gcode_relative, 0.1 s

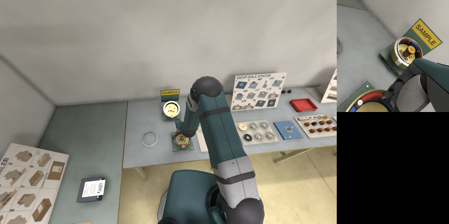R 468 231 878, 1 1 -100, 89 46 1, 0, tips 21 44 81, 18 45 123, 6 43 75. Base. Head 14 55. Camera 9 190 1759, 56 14 -82, 24 -97 0

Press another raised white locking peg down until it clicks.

G91 G1 X0.3 Y0.4 Z-0.5
